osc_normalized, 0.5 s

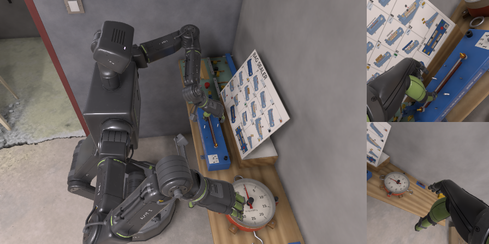R 343 -479 428, 0 0 -100, 100 0 0, 96, tips 15 -12 123, 21 106 124, 4 106 125, -13 107 122, -28 104 102. L 444 48 111, 9 18 -98, -98 21 -5, 37, tips 15 -11 125, 15 -82 126, 7 -44 74, -10 -40 66, -21 -39 59. Base. Camera 232 -730 1095, 5 62 -79, 100 -5 3

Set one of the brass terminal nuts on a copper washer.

[-0.001, 0.002, 0.001, 0.000, 0.000, 0.000, -1.00, 0.000, 0.000, 0.000, 0.000, 0.000, 0.000, 0.000, 0.000, 0.000, 0.000, 0.000, 0.000, 0.000, 0.000, 0.000, 0.003, 0.723, 0.078, 0.034, 0.014, -0.432, 0.56, -0.001, -0.017, 0.000, 0.000, 0.039, 0.001, -0.006, 0.000, -0.001, 0.000, -0.007, 0.005, -0.001, -0.001, 0.007, 0.000, 0.000, 0.000]
